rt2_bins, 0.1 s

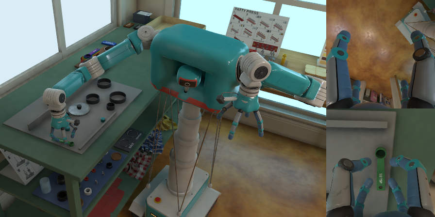R 579 -326 41, -3 9 -100, 83 -55 -7, 48, tips 0 -31 123, 31 0 123, 0 31 123, -30 0 124. L 423 370 367, 1 0 -100, 1 -100 0, 126, tips 0 73 123, 73 0 123, 0 -73 123, -73 0 123. Base. Camera 1253 564 987, -70 -41 -58, -55 83 7

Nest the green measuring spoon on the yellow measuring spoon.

0 128 128 124 128 128 128 157 128 128 128 128 128 128 128 128 128 128 128 128 128 128 128 128 128 128 0 128 128 128 128 128 128 128 128 128 128 128 128 128 128 128
